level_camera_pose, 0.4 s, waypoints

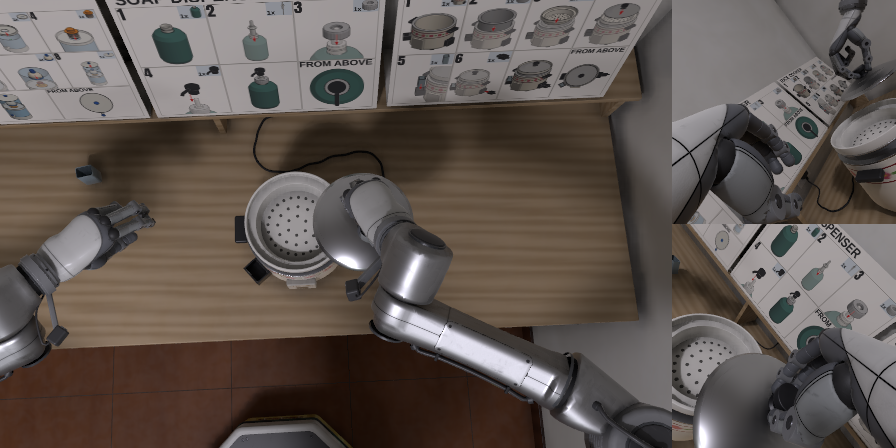R 48 942 206, 2 100 5, -42 -3 91, 17, tips 16 36 132, 26 67 134, 6 70 134, -11 47 60. L -319 946 191, 40 82 41, -61 57 -55, 30, tips 15 -28 134, 25 -74 135, 7 -74 135, -11 -44 71. Base. Camera 2018, 0 98 21, 100 0 0
R512735302502600505458497591017t500500500i500500500m500500500r500500500 L420736298540582541439557445030t500500500i500500500m500500500r500500500 B500500500

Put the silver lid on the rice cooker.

R488739305502600506444496583002t499522492i498489496m501487495r500499500 Lt500501500
